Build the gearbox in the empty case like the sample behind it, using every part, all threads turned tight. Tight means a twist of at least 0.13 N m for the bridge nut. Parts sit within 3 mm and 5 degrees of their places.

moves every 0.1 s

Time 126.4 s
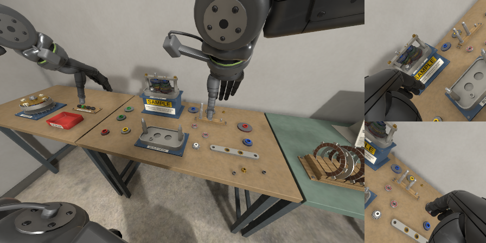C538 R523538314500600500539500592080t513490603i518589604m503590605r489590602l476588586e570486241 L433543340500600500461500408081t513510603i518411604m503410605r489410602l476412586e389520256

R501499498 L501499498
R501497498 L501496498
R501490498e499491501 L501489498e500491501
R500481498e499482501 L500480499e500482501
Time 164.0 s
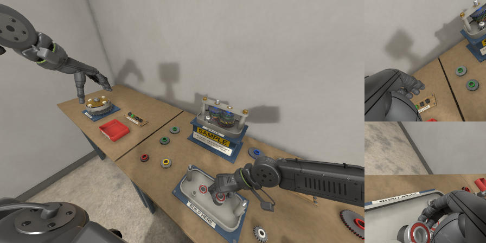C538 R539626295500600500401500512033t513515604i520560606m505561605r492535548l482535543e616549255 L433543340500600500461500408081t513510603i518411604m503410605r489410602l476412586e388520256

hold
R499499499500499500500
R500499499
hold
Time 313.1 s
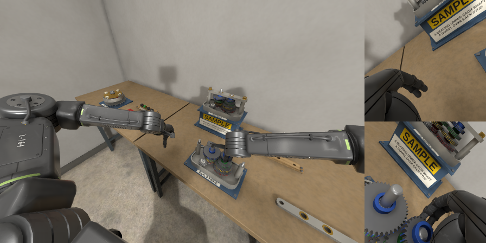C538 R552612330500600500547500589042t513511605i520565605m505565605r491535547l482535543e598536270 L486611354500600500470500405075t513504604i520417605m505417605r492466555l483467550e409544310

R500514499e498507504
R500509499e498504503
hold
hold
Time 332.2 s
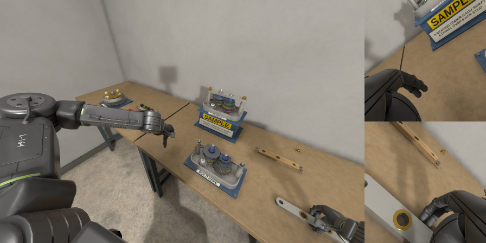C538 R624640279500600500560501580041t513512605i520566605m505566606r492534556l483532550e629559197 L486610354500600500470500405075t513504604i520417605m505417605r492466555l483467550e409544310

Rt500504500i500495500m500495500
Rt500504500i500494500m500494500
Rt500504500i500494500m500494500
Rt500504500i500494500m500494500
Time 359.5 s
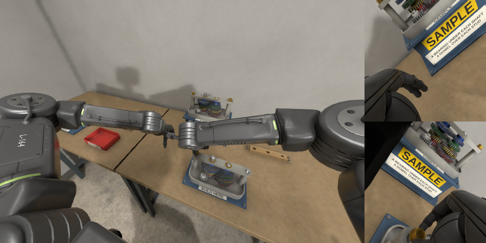C538 R519605331500600500553500585006t513526605i513551606m505538553r492536547l482535543e572535282 L486611354500600500470500405075t513504604i520417605m505417605r492466555l483467550e409544310

R501506498501500500500
R500504498
R500503498
R500502498
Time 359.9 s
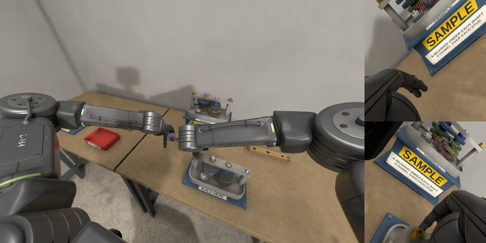C538 R519606331500600500553500585006t513525605i513550606m505538553r492536547l482535543e572536282 L486611354500600500470500405075t513504604i520417605m505417605r492466555l483467550e409544310

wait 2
Rt501505499i501495499
R500499499t500499500i500499500
Ri500501500
R501498498t500498500i500501500
R502492498t500498500i500502500
R506486496t500497500i499503500e505487495
R519485491500499500500t500493500i499509500m500499503r500500502l500498502e511473488
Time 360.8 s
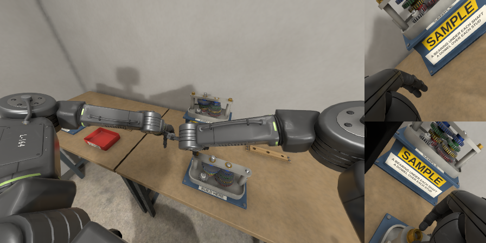C538 R519604331500600500553500585011t513522605i513553606m505538553r492536547l482535543e573534281 L486611354500600500470500405075t513504604i520417605m505417605r492466555l483467550e409544310

R536487485500498500500t500495500i500507500r500499503l500499502e519460479
R555489478500498500500t500497500m500499506r500498506l501498504e534459470
R568489473500498500500m500499506l500500503e549469463
R575489470499498500500m500500505r500500503l500500502e560481456
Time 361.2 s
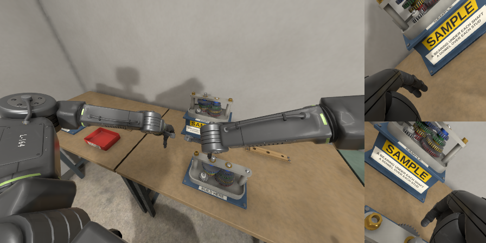C538 R536600325500600501551499586018t513518605i513560606m505536559r492534552l482533547e584521272 L486611354500600500470500405075t513504604i520417605m505417605r492466555l483467550e410544310

R577489469499497500500m500500503r500500502l500500501e563488449
R576492468r500500502l501499503
R575495466500497499500
R573500463500497499500e560520433
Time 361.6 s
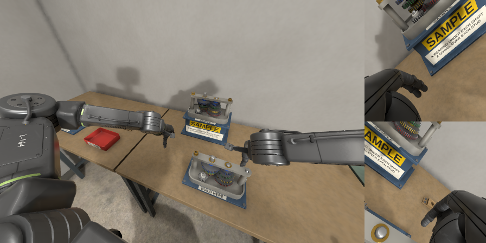C538 R563597314499600501548500588018t513517605i513561606m505536562r492534555l482533549e606518252 L486611354500600500470500405075t513504604i520417605m505417605r492466555l483467550e409544310

R572506461500497499500r500500501e560536425
R570513458499497500500e555555419
R568520455499497500500e543563414
R564525453500497499500e528568411
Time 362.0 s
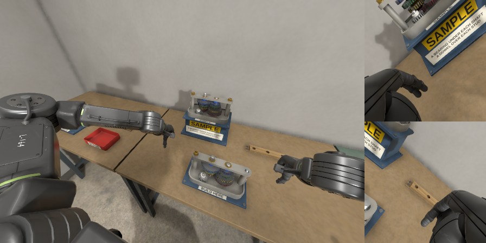C538 R588601300499600500544500590018t513517605i513561606m505536562r492534556l482533550e626535223 L486611354500600500470500405075t513504604i520417605m505417605r492466555l483467550e409544310

R560530451500498499500e512562412
R557533450500498499500e498552414
R556534450499498499500e487540420
R555535450499498499500e481531428
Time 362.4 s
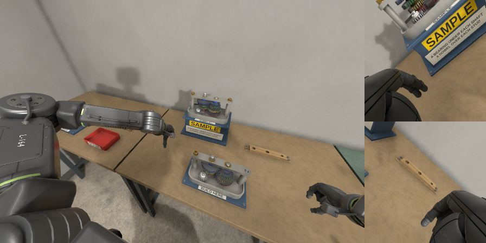C538 R610612283499600501541500591018t513517605i513561606m505536562r492534556l482533550e628555191 L486611354500600500470500405075t513504604i520417605m505417605r492466555l483467550e409544310

R553535451500498499500
R549532455500498499500
R542527462500498499500
R532520471
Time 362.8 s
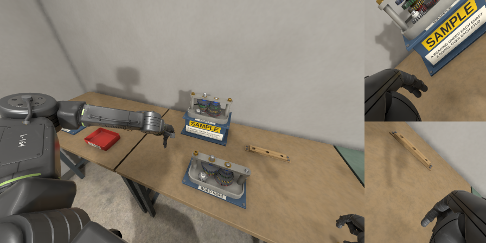C538 R628625267500600501539500592018t513517605i513561606m505536562r492534556l482533550e620562172 L486611354500600500470500405075t513504604i520417605m505417605r492466555l483467550e409544311

R522514480
R513508488500499500500
R506504493
R502501496
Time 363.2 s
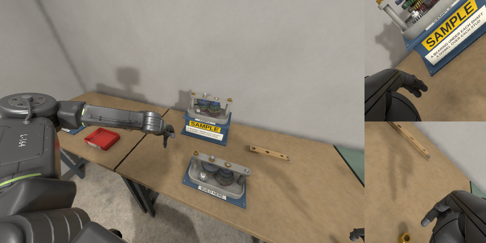C538 R634629261500600501537499593018t513517605i513561606m505536562r492534556l482533550e617562168 L486611354500600500470500405075t513504604i520417605m505417605r492466555l483467550e409544311

hold
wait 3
R499499500
R498499501
hold
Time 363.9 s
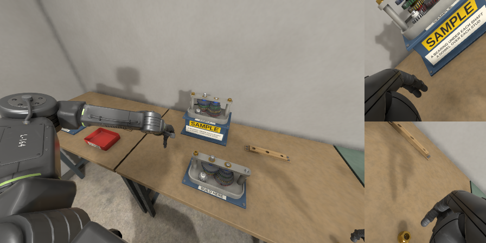C538 R634629261500600501537500593018t513517605i513561606m505536562r492534556l482533550e617562168 L486611354500600500470500405075t513504604i520417605m505417605r492466555l483467550e409544311

R498499500
hold
hold
R500496501
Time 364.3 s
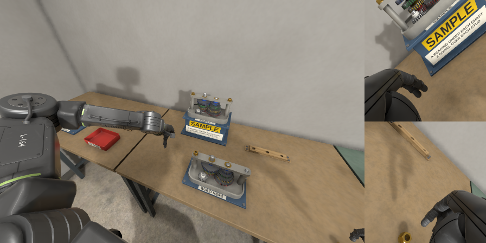C538 R634629261500600501537500593018t513517605i513561606m505536562r492534556l482533550e617562168 L486611354500600500470500405075t513504604i520417605m505417605r492466555l483467550e409544311

R500495502
R501504504499499499500
R502517504499498499500
R502524503
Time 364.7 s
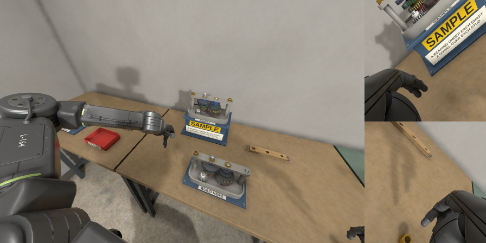C538 R635632263500600500536500593018t513517605i513561606m505536562r492534556l482533550e619561171 L486611354500600500470500405075t513504604i520417605m505417605r492466555l483467550e409544311

R501525502
R500520501e508495512
R499516499e506495511
R499511499
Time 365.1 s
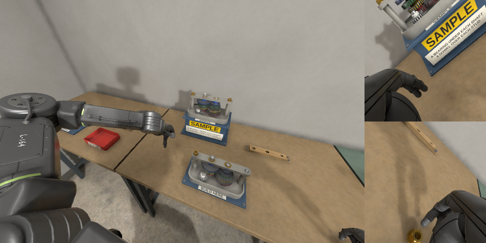C538 R635639263500600500536500593018t513517605i513561606m505536562r492534556l482533550e622560175 L486611354500600500470500405075t513504604i520417605m505417605r492466555l483467550e409544311

R499506499
R499503500
hold
hold
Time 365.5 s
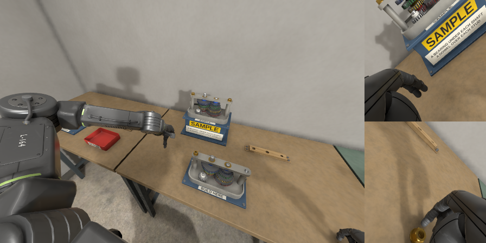C538 R635641263500600500536500593018t513517605i513561606m505536562r492534556l482533550e622560176 L486611354500600500470500405075t513504604i520417605m505417605r492466555l483467550e409544311

hold
Rt500504500i500495500
Rt500506500i500493500
Rt500506500i500492500
Rt500505500i500492500
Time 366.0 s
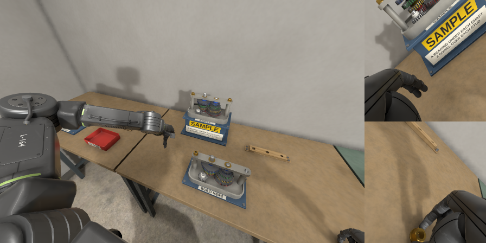C538 R635640263500600500536500593009t513523605i513553606m505536562r492534556l482533550e622560176 L486611354500600500470500405075t513504604i520417605m505417605r492466555l483467550e409544311

Rt500505500i501492500
Rt500505499i501492499
Ri501493498
Rt500509497i501490496m500500498r500500497l500500498
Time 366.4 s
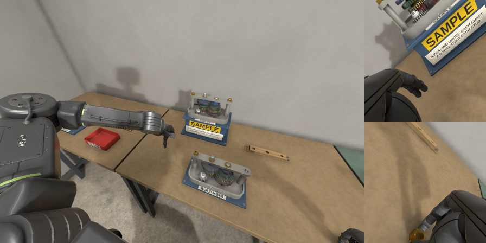C538 R635640263501600500536500593007t513524605i513550606m505536562r492534556l482533550e622560176 L486611354500600500470500405075t513504604i520417605m505417605r492466555l483467550e409544311

Rt501511497m500500497
R499497499t501513496i502489496l501500498
R499494499t502512497m500500497r500500498l501500498
R497488500t501511497r500500498
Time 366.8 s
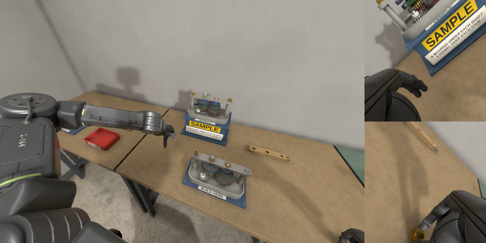C538 R635639263500600500536500593006t513525605i514549606m506536558r492534552l483533547e622560176 L486611354500600500470500405075t513504604i520417605m505417605r492466555l483467550e409544311

R493481503
R480476514m500500497r500500498l500500498
R465473525
R451470535
